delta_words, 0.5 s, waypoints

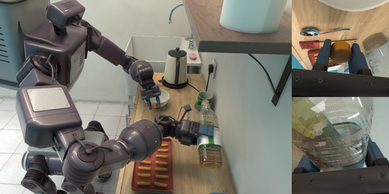R 232 583 577, 96 5 -28, -4 -95 -31, 76. L 47 664 878, 29 89 -35, 95 -32 -1, 36. Camera 761, 0 57 82, 100 0 0

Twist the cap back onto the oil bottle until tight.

R left 2 down 1 away 1 tipaway 6 tipright 1 close 10 L right 8 up 30 near 18 tipnear 1 tipleft 1 close 35
